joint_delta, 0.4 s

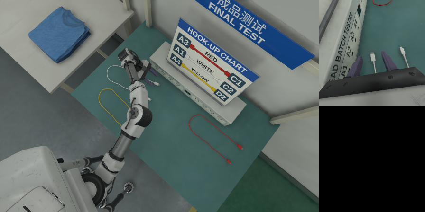R joints -23 103 -117 65 84 -107 -43, 731 369 64, 39 -60 -70, -84 -55 1, 55. Torso joints 568. Base. Camera 561 1 1141, 11 19 -98, 87 -50 0

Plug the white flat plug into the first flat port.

R503491492501492516503500 B500500500
